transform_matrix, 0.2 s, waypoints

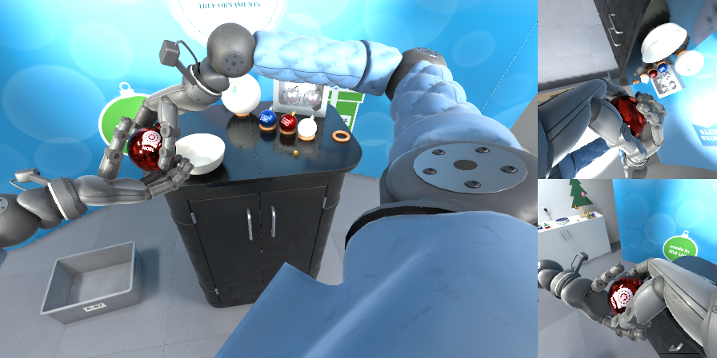R 465 -244 1180, -3 61 -79, 99 -11 -11, 71, tips 16 3 124, 28 90 125, 6 91 124, -16 85 121. L 466 -254 1186, -5 -87 49, 30 45 84, 96, tips 17 12 122, 29 -105 124, 6 -106 125, -18 -106 121. Head -54 44. Camera 81 -69 1470, 42 -58 -70, -81 -59 0
right matrix: 0.154 0.988 -0.025 0.465 0.784 -0.106 0.611 -0.244 0.601 -0.114 -0.791 1.180; gripper: 0.071; thumb: 0.016 0.003 0.124; index: 0.028 0.090 0.125; middle: 0.006 0.091 0.124; ring: -0.016 0.085 0.121
left matrix: 0.954 0.296 -0.054 0.466 -0.190 0.453 -0.871 -0.254 -0.233 0.841 0.488 1.186; gripper: 0.096; thumb: 0.017 0.012 0.122; index: 0.029 -0.105 0.124; middle: 0.006 -0.106 0.125; ring: -0.018 -0.106 0.121
head: -0.938 0.766

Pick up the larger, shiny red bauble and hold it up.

right matrix: 0.154 0.988 -0.025 0.465 0.784 -0.106 0.612 -0.244 0.601 -0.114 -0.791 1.180; gripper: 0.056; thumb: 0.018 0.020 0.124; index: 0.027 0.077 0.125; middle: 0.006 0.086 0.125
left matrix: 0.954 0.296 -0.054 0.466 -0.189 0.453 -0.871 -0.255 -0.233 0.841 0.488 1.186; gripper: 0.092; thumb: 0.017 0.006 0.123; index: 0.028 -0.099 0.125; middle: 0.006 -0.102 0.125; ring: -0.018 -0.101 0.121
